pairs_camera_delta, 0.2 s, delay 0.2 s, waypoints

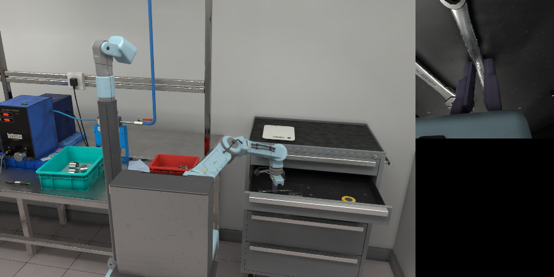R 336 252 1843, 0 94 35, -9 -35 93, 12. Base. Camera 899, 1 -94 -35

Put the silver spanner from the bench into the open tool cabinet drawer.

position x=+0 y=+0 z=+0 rotation rx=+0.1 ry=-0.1 rz=-0.1 grip=+11 | base forward=+0 left=+0 turn_left=+0.0
